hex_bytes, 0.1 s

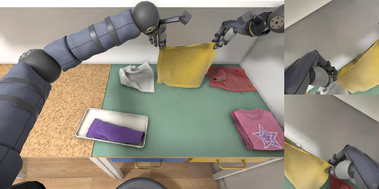R 306 320 518, -23 96 18, -14 -22 97, 0, tips 15 42 125, 23 53 126, 4 52 126, -13 47 121, -28 49 109. L 84 317 517, 23 96 18, -15 22 -96, 0, tips 15 -37 125, 22 -50 125, 4 -50 126, -12 -47 121, -28 -49 109. Base. Head 5 52. Camera 1402, 0 78 62, 100 0 0

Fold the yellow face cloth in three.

800800800800800800FFF8008008008008008008008008008008008008008008008027F9805800800800FFF800800800800800800800800800800800800800800800800800800800800
